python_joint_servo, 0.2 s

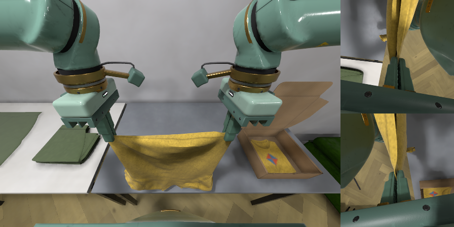R joints 129 40 -100 127 163 -105 25, 270 -140 471, -18 -2 -98, 98 1 -18, 3. L joints 125 42 -96 128 163 -108 29, 268 144 471, -17 0 -98, -98 -1 17, 2. Torso joints 459. Base. Head 0 45. Camera 113 0 699, 71 0 -71, 0 -100 0
right.servo_j([2.244, 0.696, -1.749, 2.218, 2.848, -1.837, 0.442])
right.gripper.move(0.003)
left.servo_j([2.181, 0.734, -1.675, 2.239, 2.847, -1.882, 0.514])
left.gripper.move(0.002)
torso.move(0.459)
base.move(0.000, 0.000, 0.000)
head.move(-0.001, 0.786)

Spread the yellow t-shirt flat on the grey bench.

right.servo_j([2.266, 0.696, -1.777, 2.248, 2.852, -1.795, 0.427])
right.gripper.move(0.001)
left.servo_j([2.178, 0.740, -1.673, 2.272, 2.851, -1.861, 0.526])
left.gripper.move(0.000)
head.move(0.000, 0.785)
